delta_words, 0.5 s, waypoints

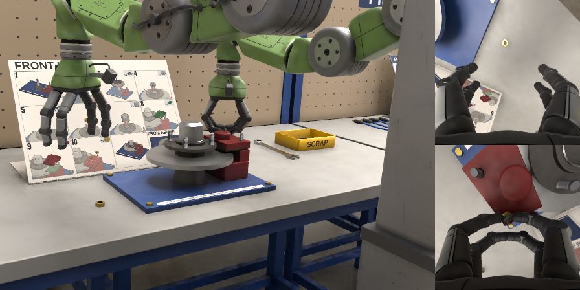R 31 262 1191, 0 100 0, -100 0 -5, 11, tips 18 -13 130, 18 14 131, -18 5 129, -18 -5 129. L -267 221 935, 0 100 0, -45 0 -89, 105, tips 19 61 147, 18 -60 147, -18 -61 147, -18 61 147. Base. Camera 364, 1 24 97, 100 -5 0

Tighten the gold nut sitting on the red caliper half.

R right 5 cw 16 close 11t500524479i500465468m500468469r500532468 L right 0 open 1i500500500m500499500r500500500 B500500500
